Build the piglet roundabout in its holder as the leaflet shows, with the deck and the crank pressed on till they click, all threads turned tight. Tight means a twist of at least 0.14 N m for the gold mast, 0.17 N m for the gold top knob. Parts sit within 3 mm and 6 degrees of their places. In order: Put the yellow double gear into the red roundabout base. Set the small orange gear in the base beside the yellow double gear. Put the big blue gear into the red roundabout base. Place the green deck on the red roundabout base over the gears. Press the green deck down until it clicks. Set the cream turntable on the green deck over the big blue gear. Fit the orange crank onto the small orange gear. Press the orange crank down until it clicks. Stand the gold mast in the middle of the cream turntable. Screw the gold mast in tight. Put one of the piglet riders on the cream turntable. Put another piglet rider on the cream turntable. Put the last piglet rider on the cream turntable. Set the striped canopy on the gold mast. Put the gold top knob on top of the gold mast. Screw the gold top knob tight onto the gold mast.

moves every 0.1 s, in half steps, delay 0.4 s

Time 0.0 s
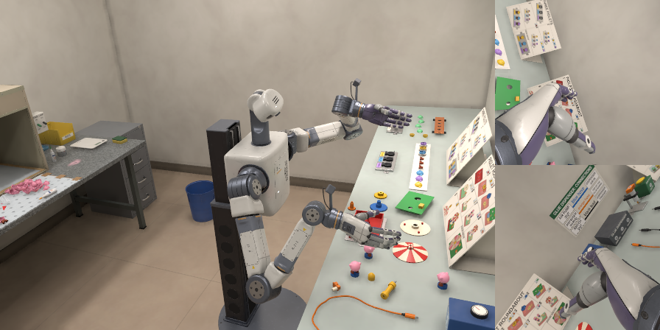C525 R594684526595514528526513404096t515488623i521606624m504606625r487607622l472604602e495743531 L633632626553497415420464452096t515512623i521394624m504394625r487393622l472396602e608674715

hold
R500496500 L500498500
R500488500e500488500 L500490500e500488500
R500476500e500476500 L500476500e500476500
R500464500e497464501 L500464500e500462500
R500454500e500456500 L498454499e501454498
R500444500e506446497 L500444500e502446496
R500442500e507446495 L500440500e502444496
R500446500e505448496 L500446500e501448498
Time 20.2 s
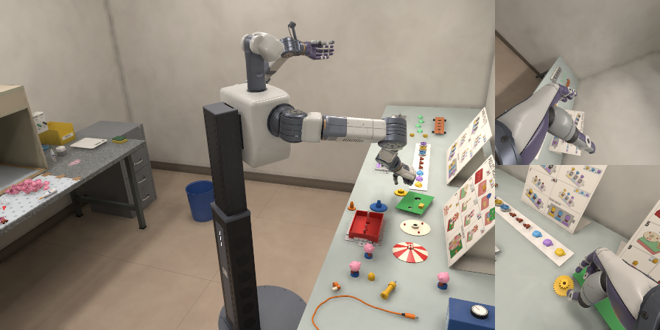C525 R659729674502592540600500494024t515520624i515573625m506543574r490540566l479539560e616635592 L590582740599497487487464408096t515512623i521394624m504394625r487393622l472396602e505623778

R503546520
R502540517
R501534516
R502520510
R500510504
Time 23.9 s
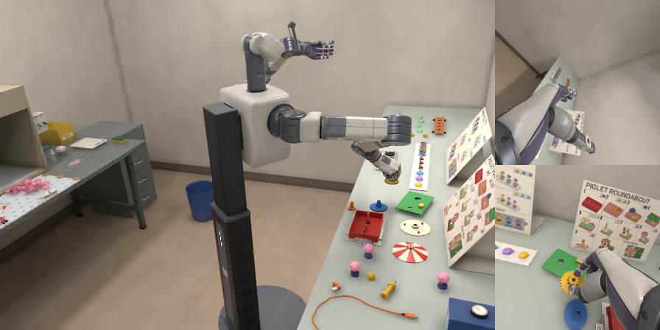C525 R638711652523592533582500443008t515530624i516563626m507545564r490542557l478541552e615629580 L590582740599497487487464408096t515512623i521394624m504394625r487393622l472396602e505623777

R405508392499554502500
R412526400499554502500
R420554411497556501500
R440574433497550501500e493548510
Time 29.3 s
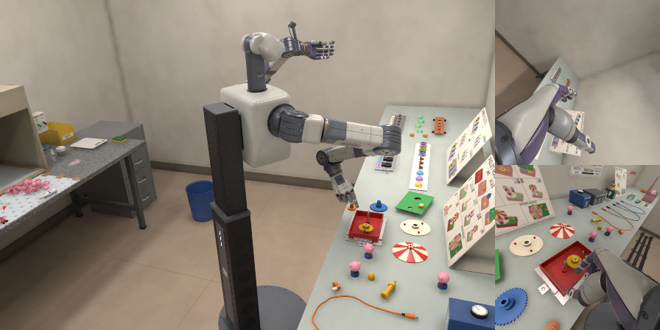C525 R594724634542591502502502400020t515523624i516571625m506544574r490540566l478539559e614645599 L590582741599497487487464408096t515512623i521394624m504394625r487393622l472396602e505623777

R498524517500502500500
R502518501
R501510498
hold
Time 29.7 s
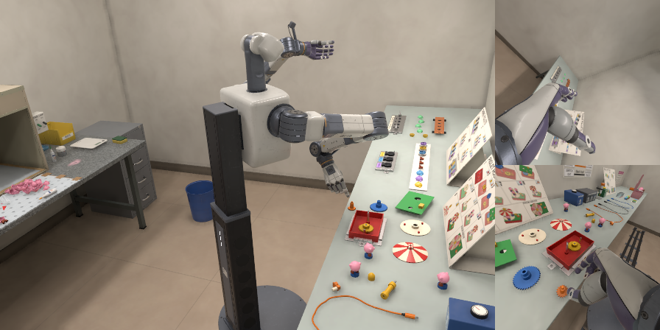C525 R590724653545589497494500400020t515523624i516571625m506544574r490540566l478539559e610640626 L590582741599497487487464408096t515512623i521394624m504394625r487393622l472396602e505623777

R499502502
hold
hold
hold
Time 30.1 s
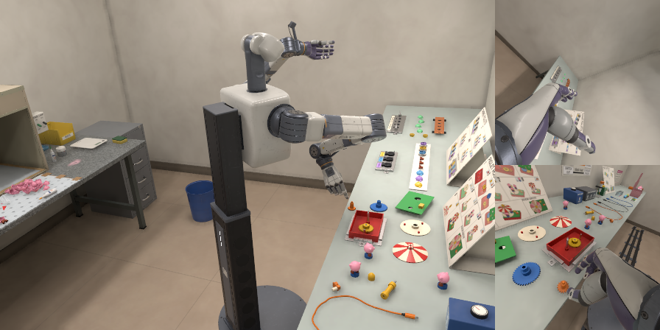C525 R590727654545589497494500400020t515523624i516571625m506544574r490540566l478539559e608643628 L590582740599497487487464408096t515512623i521394624m504394625r487393622l472396602e505623777

R512518499
R522536498
R528548499
R525544500
R521540499
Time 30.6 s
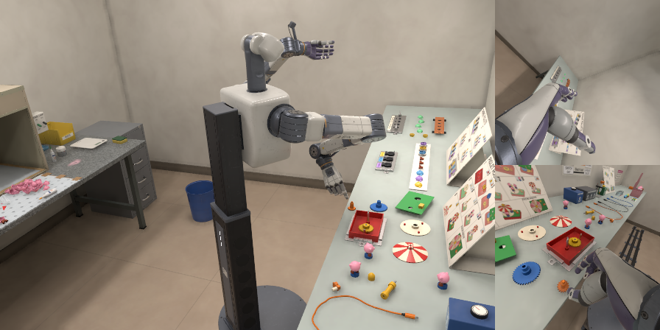C525 R590727654545589497494500400020t515523624i516571625m506544574r490540566l478539559e608643628 L590582740599497487487464408096t515512623i521394624m504394625r487393622l472396602e505623777

R516534499
R510522498
hold
hold
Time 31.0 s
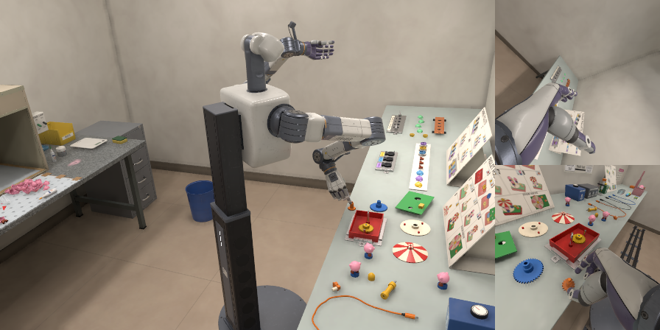C525 R594735654545589497494500400020t515523624i516571625m506544574r490540566l478539559e607647627 L590582740599497487487464408096t515512623i521394624m504394625r487393622l472396602e505623777

R500500500t500505500i499495500
hold
Rt500505500i500495500
Rt500505500i500494500
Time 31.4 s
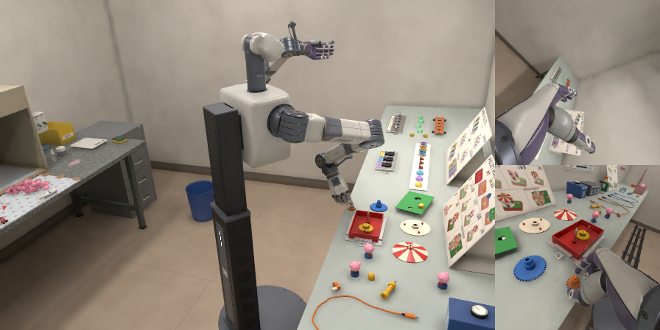C525 R597739654545589497494500400020t515523624i516571625m506544574r490540566l478539559e607649627 L590582740599497487487464408096t515512623i521394624m504394625r487393622l472396602e505623777

Rt500504500
Rt500504500i501494500
Rt500504500i501494500
Rt500505500i501494500
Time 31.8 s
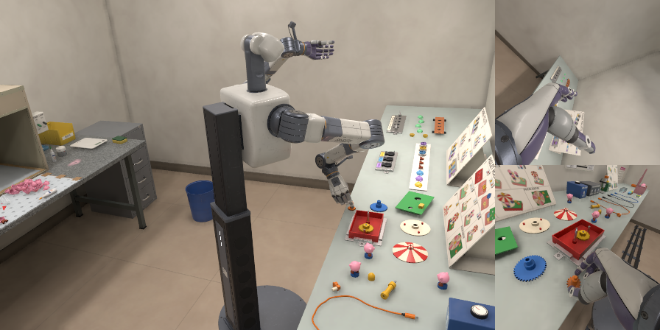C525 R597739654545589497494500400013t515527624i515566626m506544574r490540566l478539559e607649627 L590582740599497487487464408096t515512623i521394624m504394625r487393622l472396602e505623777

Rt500503499i500497499
Rt501507498i501493497m500500498r500500499l501500499
Rt501511496i502489495m501500497r500500497l501500497
Rt501512496
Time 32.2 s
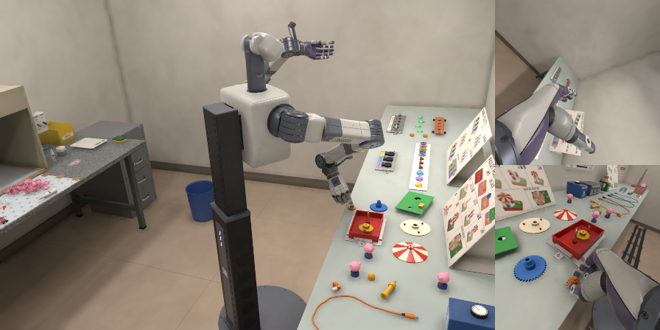C525 R597739654545589497494500400006t515532625i516560626m506544574r490540566l478539559e607649627 L590582740599497487487464408096t515512623i521394624m504394625r487393622l472396602e505623777

Ri501489496m500500497r500500497l501500497
Ri501489497m500500497r500500497
Rm500500497l500500498
Rm500500497r499500497l500500498
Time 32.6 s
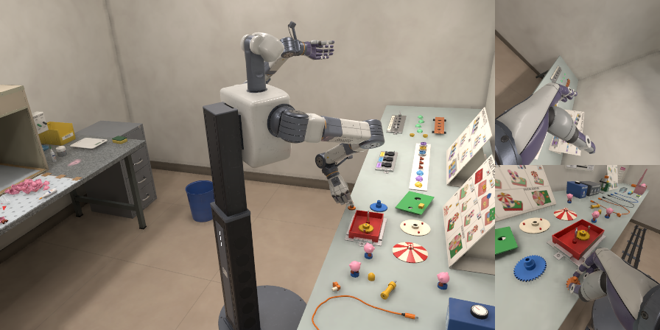C525 R597739654545589497494500400004t516533624i516558625m506544573r490540565l479539558e607649627 L590582740599497487487464408096t515512623i521394624m504394625r487393622l472396602e505623777

hold
Rm500500497r500501497l500501498
R501490498
R500470496500504500500t500511497m500500497r500501498l500501498
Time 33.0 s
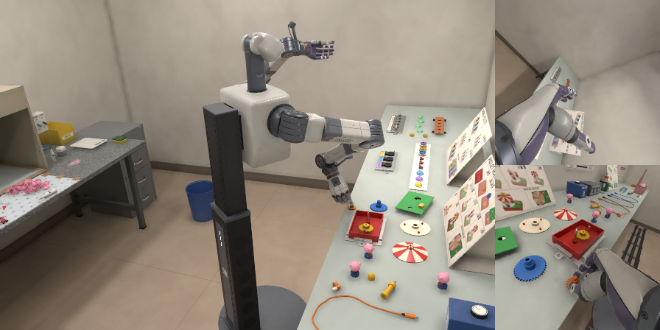C525 R597739654545589497494500400003t516533624i516559625m507544569r491540561l479539555e607649627 L590582740599497487487464408096t515512623i521394624m504394625r487393622l472396602e505623777

R499452484500514500500
R501444464500534500500m500501498r499501499l500501499
R502446440500552500500
R503452420500566500500
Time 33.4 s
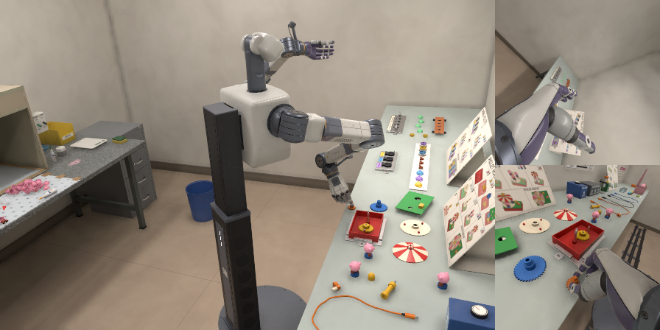C525 R597738654545589497494500400003t516533624i516559626m507544566r490541558l479540552e607649627 L590582740599497487487464408096t515512623i521394624m504394625r487393622l472396602e505623777

R503466409500572500500m500500499r500502499
R504480403500576500500
R504492398499578502500
R506498395499578502500
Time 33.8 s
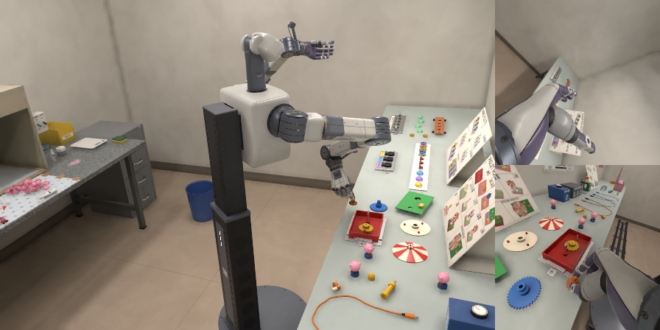C525 R597728646543589487471500404004t515533624i516558626m507545563r490542556l478541551e611644620 L590582740599497487487464408096t515512623i521394624m504394625r487393622l472396602e505623777

R506500395499576502500
R506500395500576500500
R505502401500572500500
R504504410500566500500e471484388
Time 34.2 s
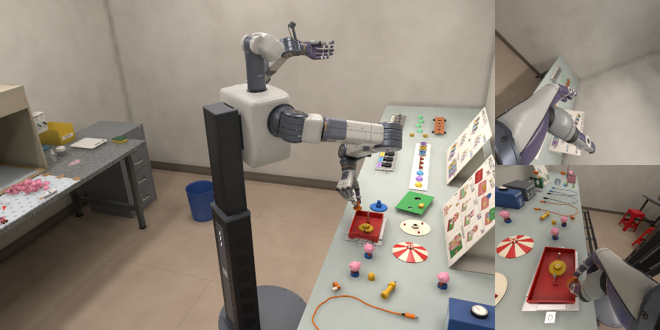C525 R597724624529590467425500434004t515533624i516558626m507545563r490543556l478542551e615641593 L590582740599497487487464408096t515512623i521394624m504394625r487393622l472396602e505623777

R502510431499548502500
R502516458500530500500
R501520480500514500500
R503514495
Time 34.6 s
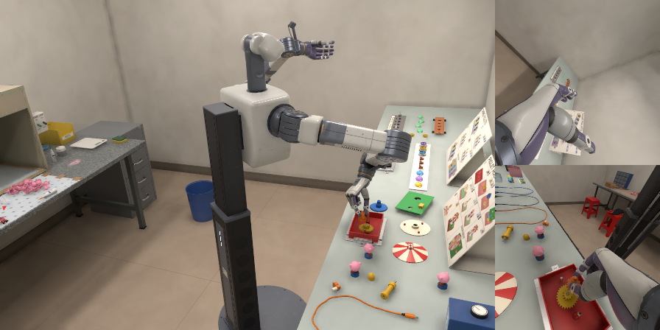C525 R597725607513590458404500471004t515533624i516558626m507545563r490543556l478542551e612640573 L590582740599497487487464408096t515512623i521394624m504394625r487393622l472396602e505623777

R501508498
R500504500500500500500
hold
hold
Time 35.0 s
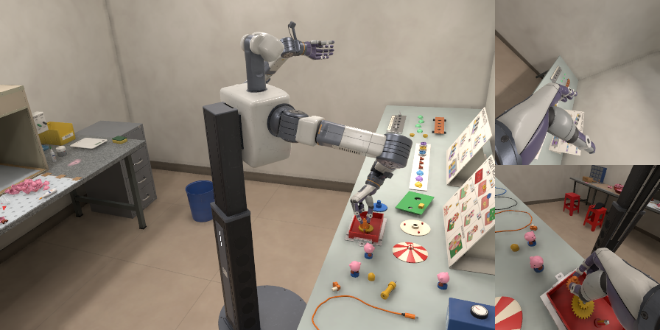C525 R597727599505590456401500490004t515533624i516558626m507545563r490543556l478542551e609639562 L590582740599497487487464408096t515512623i521394624m504394625r487393622l472396602e505623778

hold
hold
R499502502499494502500
R499502502499490502500
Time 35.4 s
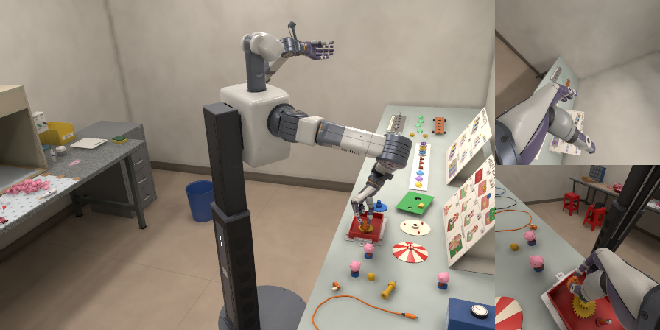C525 R597728599504590456401500490004t515533624i516558626m507545563r490543556l478542551e609639563 L590582740599497487487464408096t515512623i521394624m504394625r487393622l472396602e505623778

R499504502499486502500
R500504500497486501500
R500504500496484503500
R498506499496486503500
R500510500499490502500
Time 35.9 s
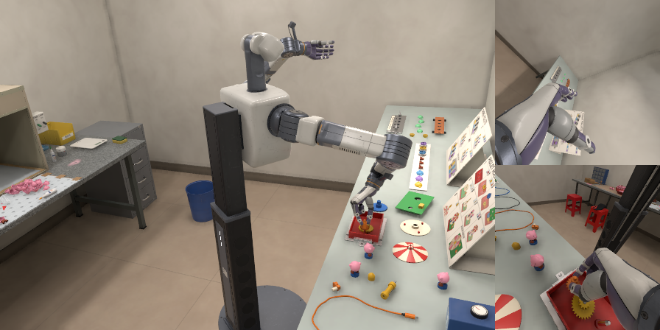C525 R597729599506589456401499485004t515533624i516558626m507545563r490543556l478542551e609640564 L590582740599497487487464408096t515512623i521394624m504394625r487393622l472396602e505623777

R500514500
R500518500
R500524500
R500528500
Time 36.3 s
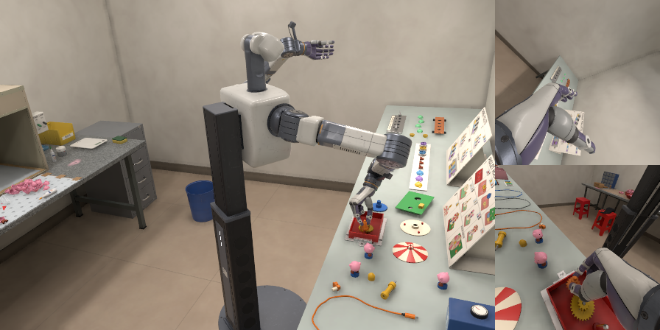C525 R597729599508589455403497477004t515533624i516558626m507545563r490543556l478542551e610641566 L590582740599497487487464408096t515512623i521394624m504394625r487393622l472396602e505623777

R499530502
R500520500
Rt500508497i502491497
Rt500503499i501497499
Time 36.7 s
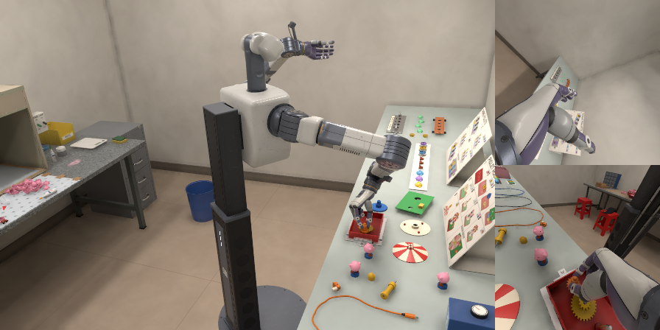C525 R597733599509589455403497476004t515533624i516558626m507545563r490543556l478542551e610642568 L590582740599497487487464408096t515512623i521394624m504394625r487393622l472396602e505623777

R500500500t500499500i500501500
Rt500497500i499503500
Rt500495500i499505500
Rt500492500i499509500m500499505r500498503l500500503
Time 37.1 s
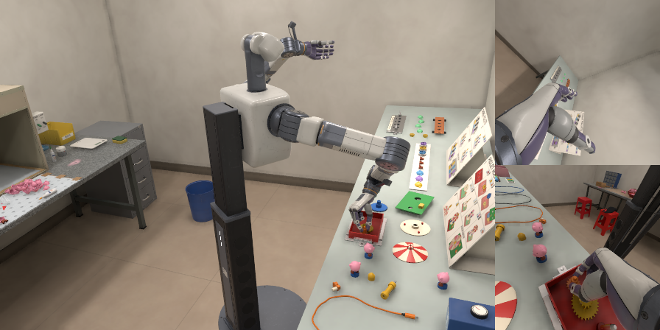C525 R597736599509589455403497476004t515533624i516558626m507545563r490543556l478542551e610645569 L590582740599497487487464408096t515512623i521394624m504394625r487393622l472396602e505623777

Rt500496500i499507500m500499504r500499503l500499503
Rm500499507r500498506l501498506
Rm500500504r500499504l500499503
Ri500499500m499501504l500500503
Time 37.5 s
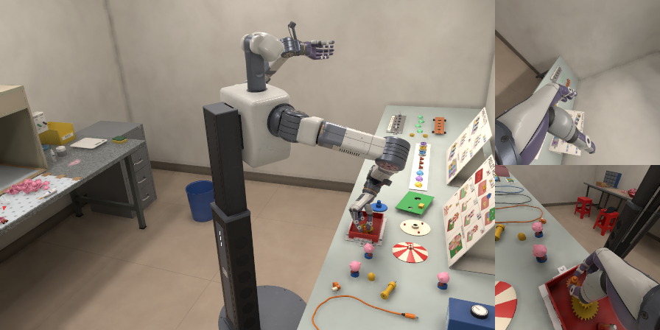C525 R597736599509589455403497476011t515529624i515563626m507545563r490543556l478542551e610645569 L590582740599497487487464408096t515512623i521394624m504394625r487393622l472396602e505623778

Rm499500502r500500502l500500502
Rm500500502r500500502
Rm500500502r500500502
Rm500500502r500500502l501500501
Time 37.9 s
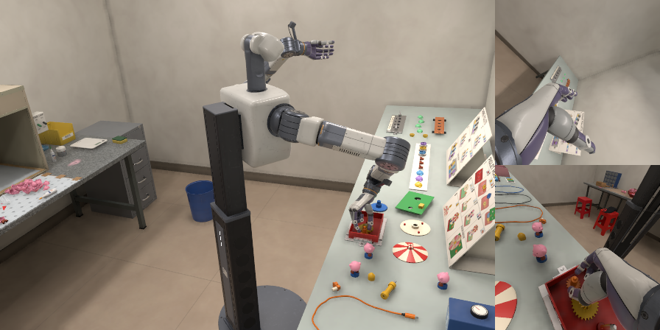C525 R597736599509589455403497476016t515525624i515569626m507544570r490541562l478540556e610645569 L590582740599497487487464408096t515512623i521394624m504394625r487393622l472396602e505623778

R499490502m500500502
R499472502
R500454509500496500500t500493500i500507500m500500501r500499501l500499501
R503444515500490500500
R509444534500476500500
R520450553498458499500e523476559
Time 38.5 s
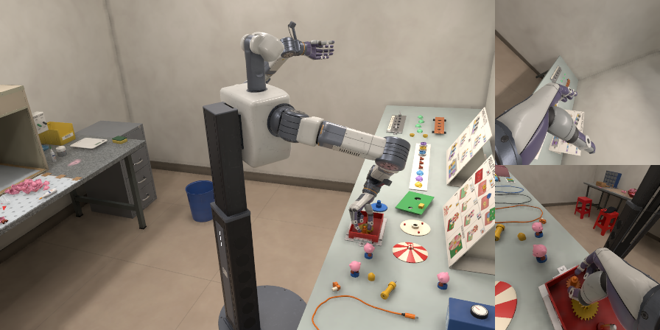C525 R597736599509589455403497476015t515526624i515568626m506544573r490541565l479540559e610645569 L590582740599497487487464408096t515512623i521394624m504394625r487393622l472396602e505623778

R527460573498442499500
R532472585499432497500
R533484587499428497500
R535492588499426497500
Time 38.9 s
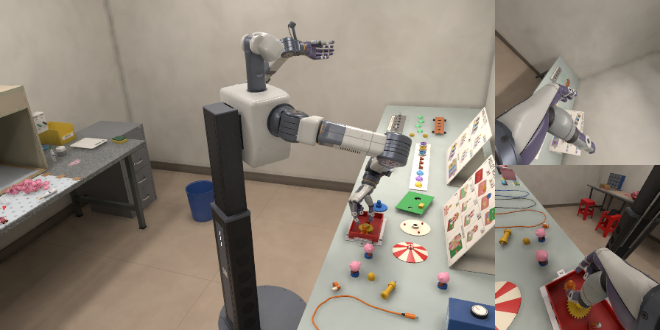C525 R598727602512589456405498469025t515519624i515574626m506544574r490540566l478539560e611640569 L590582740599497487487464408096t515512623i521394624m504394625r487393622l472396602e505623778

R534498586499428497500
R536500587501428498500
R536504587501426498500
R538508587502426496500
